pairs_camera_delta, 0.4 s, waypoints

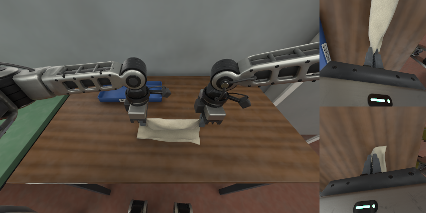R 160 62 444, 0 67 74, -1 74 -67, 3. L -63 58 446, 0 67 74, -2 74 -67, 4. Base. Head 3 49. Camera 1311, 0 -66 -75

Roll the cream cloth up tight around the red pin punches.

R: position x=+2 y=-15 z=+57 rotation rx=+0.4 ry=-0.1 rz=+0.1 grip=-3 | L: position x=+0 y=-14 z=+57 rotation rx=+0.4 ry=+0.1 rz=-0.1 grip=-4 | base forward=+0 left=+0 turn_left=+0.0
